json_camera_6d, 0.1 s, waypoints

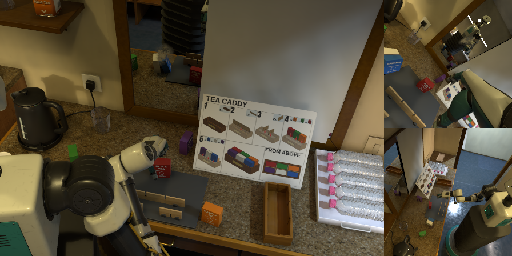R -117 104 1343, 22 55 80, 1 -82 57, 96, tips 15 -12 123, 24 105 124, 6 106 125, -10 40 66, -22 39 60. Base. Camera 1230, 3 -73 -68
{"arm": {"position": [-0.117, 0.104, 1.343], "rotation": [-0.975, 0.114, 0.190, 0.014, -0.825, 0.565], "gripper": 0.096, "thumb": [0.015, -0.012, 0.123], "index": [0.024, 0.105, 0.124], "middle": [0.006, 0.106, 0.125], "ring": [-0.010, 0.040, 0.066], "little": [-0.022, 0.039, 0.060]}, "base": [0.000, 0.000, 0.000]}

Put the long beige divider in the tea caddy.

{"arm": {"position": [-0.129, 0.131, 1.365], "rotation": [-0.988, -0.039, 0.151, 0.130, -0.746, 0.653], "gripper": 0.096, "thumb": [0.015, -0.012, 0.123], "index": [0.023, 0.106, 0.124], "middle": [0.006, 0.106, 0.125], "ring": [-0.010, 0.040, 0.066], "little": [-0.021, 0.039, 0.060]}, "base": [0.000, 0.001, 0.001]}
